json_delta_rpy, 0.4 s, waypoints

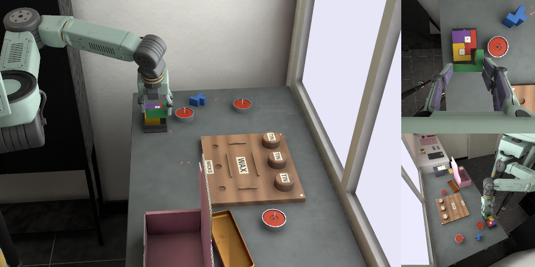R 619 185 847, 14 32 -94, 92 -38 1, 62. Base. Camera 237 -954 1672, 33 72 -61, 91 -42 0

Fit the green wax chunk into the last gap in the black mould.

{"arm": {"position": {"x": -2.9, "y": 10.2, "z": -6.3}, "rotation": {"roll": 0.0, "pitch": 0.0, "yaw": 2.5}, "grip": 0.46}}
